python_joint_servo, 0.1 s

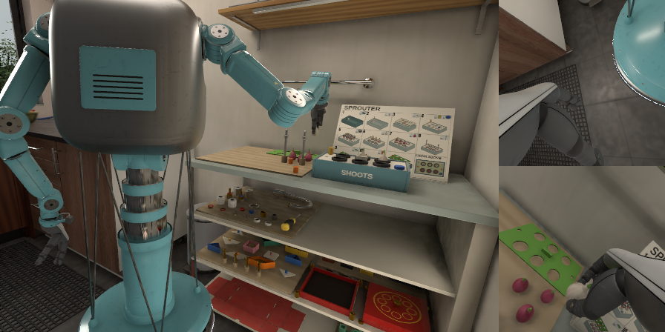R joints -27 38 67 107 57 -78 -1, 256 -648 910, 3 5 -100, 85 -53 0, 15, tips 15 26 124, 15 68 126, 7 43 66. L joints -17 27 -38 58 -10 -25 49, 28 340 444, -54 17 -83, -84 -1 54, 96, tips 15 12 123, 21 -106 124, 4 -106 125. Torso joints 293. Base. Camera -840 -263 1007, 97 -9 -23, -9 -100 4
right.servo_j([-0.467, 0.664, 1.167, 1.862, 0.992, -1.359, -0.020])
right.gripper.move(0.015)
right.move_thumb(0.015, 0.026, 0.124)
right.move_index(0.015, 0.068, 0.126)
right.move_middle(0.007, 0.043, 0.066)
left.servo_j([-0.292, 0.477, -0.655, 1.019, -0.178, -0.444, 0.860])
left.gripper.move(0.096)
left.move_thumb(0.015, 0.012, 0.123)
left.move_index(0.021, -0.106, 0.124)
left.move_middle(0.004, -0.106, 0.125)
torso.move(0.293)
base.move(0.000, 0.000, 0.000)

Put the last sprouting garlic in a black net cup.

right.servo_j([-0.545, 0.662, 1.325, 1.732, 1.191, -1.394, -0.329])
right.gripper.move(0.001)
right.move_thumb(0.015, 0.031, 0.124)
right.move_index(0.016, 0.063, 0.125)
left.servo_j([-0.292, 0.477, -0.655, 1.019, -0.177, -0.444, 0.859])
